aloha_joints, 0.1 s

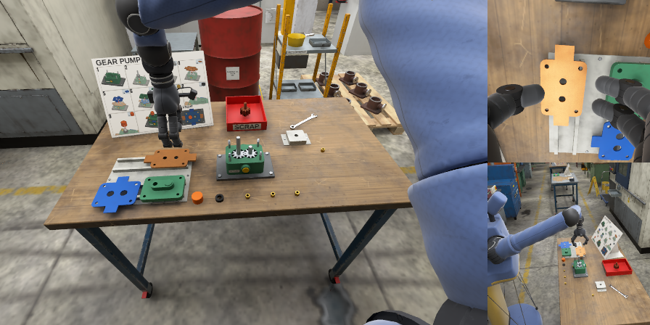R joints 115 12 -112 97 -70 23 3, 752 71 130, -1 1 -100, -99 16 1, 57, tips 0 -40 167, 15 40 172, -15 40 172. Torso joints 648. Base. Head -12 45. Camera 137 -21 586, 69 -15 -71, -21 -98 0
[2.013, 0.206, -1.954, 1.685, -1.229, 0.398, 0.053, 0.38, 0.000, -0.040, 0.167, 0.015, 0.040, 0.172, -0.015, 0.040, 0.172, 0.648, 0.000, 0.000, 0.000, -0.213, 0.779]

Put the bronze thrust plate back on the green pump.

[1.971, 0.149, -1.965, 1.623, -1.210, 0.374, 0.059, 0.65, 0.000, -0.064, 0.176, 0.015, 0.061, 0.178, -0.015, 0.061, 0.178, 0.648, 0.000, 0.000, 0.000, -0.213, 0.779]
